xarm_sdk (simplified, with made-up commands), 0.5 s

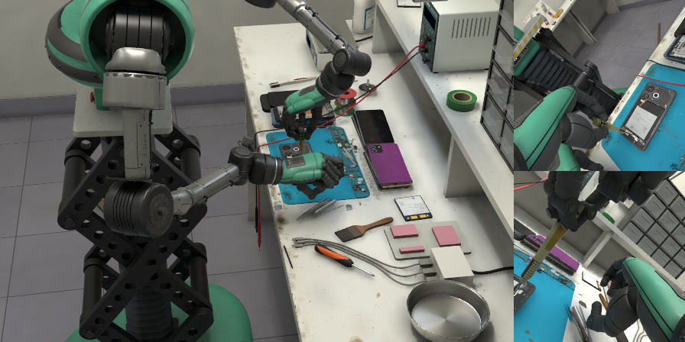R 398 -95 814, 62 1 -79, 79 2 62, 16, tips 17 25 106, 17 68 107, 6 44 74, -10 41 66, -21 39 60. L 350 6 893, 0 -3 -100, 91 -41 2, 5, tips 15 -38 124, 24 -57 125, 6 -58 125, -10 -43 56, -22 -42 51. Base. Camera 75 -1509 1888, 9 81 -58, 99 -12 -1
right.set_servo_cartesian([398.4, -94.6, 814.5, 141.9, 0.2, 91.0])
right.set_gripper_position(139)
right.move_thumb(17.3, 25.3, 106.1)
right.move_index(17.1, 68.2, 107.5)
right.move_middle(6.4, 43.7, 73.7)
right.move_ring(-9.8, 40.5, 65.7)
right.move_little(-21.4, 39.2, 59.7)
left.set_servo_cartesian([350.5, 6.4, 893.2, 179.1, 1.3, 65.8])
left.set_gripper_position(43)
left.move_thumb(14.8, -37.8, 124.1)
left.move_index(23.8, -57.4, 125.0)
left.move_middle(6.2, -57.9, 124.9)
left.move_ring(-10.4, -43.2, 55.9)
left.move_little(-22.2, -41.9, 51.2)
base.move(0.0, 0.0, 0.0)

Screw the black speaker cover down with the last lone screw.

right.set_servo_cartesian([398.4, -94.3, 814.6, 141.9, 0.2, 91.0])
right.move_thumb(17.4, 24.8, 106.7)
right.move_index(17.3, 68.3, 107.9)
right.move_middle(6.4, 43.7, 73.8)
right.move_ring(-9.8, 40.6, 65.9)
right.move_little(-21.3, 39.4, 59.5)
left.set_servo_cartesian([350.1, 10.4, 894.4, 179.3, 4.2, 121.0])
left.set_gripper_position(0)
left.move_thumb(16.3, -46.9, 121.1)
left.move_index(22.5, -52.0, 123.0)
left.move_middle(6.1, -53.6, 122.5)
left.move_ring(-10.5, -43.3, 55.5)
left.move_little(-21.8, -41.9, 51.4)
base.move(-0.2, 0.0, 0.0)
